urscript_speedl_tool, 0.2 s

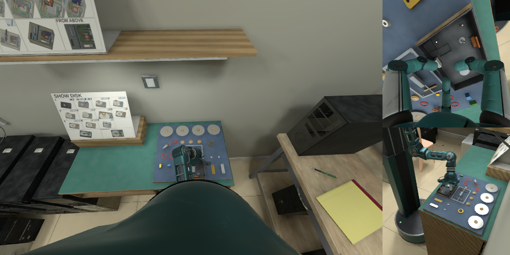R 12 824 318, 0 100 0, -85 0 -52, 37, tips 0 -27 137, 23 13 137, -23 13 137. Base. Head 7 54. Camera 1730, 0 81 59, 100 0 0

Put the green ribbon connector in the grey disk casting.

speedl(in_tool([-0.103, 0.177, -0.023, 0.01, 0.00, -0.52]), a=5)
rq_move(188)
set_thumb([0.000, 0.000, 0.000])
set_index([0.000, 0.000, 0.000])
set_middle([0.000, 0.000, 0.000])
set_base([0.000, 0.000, 0.00])
set_head([0.00, 0.00])
